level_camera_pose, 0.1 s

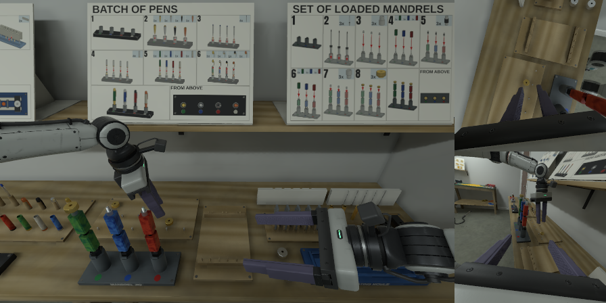R 61 366 259, -89 34 30, 31 0 95, 100. L -198 435 413, 19 97 12, 38 5 -92, 35. Base. Head 4 31. Camera 1366, 0 52 86, 100 0 0
R515592315411534530531500595100 L451609353519597512538505408035 B500500500 E500500

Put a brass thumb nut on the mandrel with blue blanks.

L452613357520597517557502418035
